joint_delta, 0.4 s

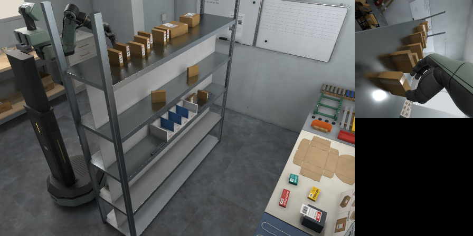R joints 100 102 45 46 -108 -83, 101 -726 890, 1 -63 -78, 100 1 1, 47, tips 19 23 149, 31 89 150, 8 89 150, -13 48 79. Torso joints 827. Base. Camera -942 -1929 1440, 67 45 -58, 56 -83 1

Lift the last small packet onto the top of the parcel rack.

R500501500500499501500t500500500i500500500m500500500r500500500 B500500500
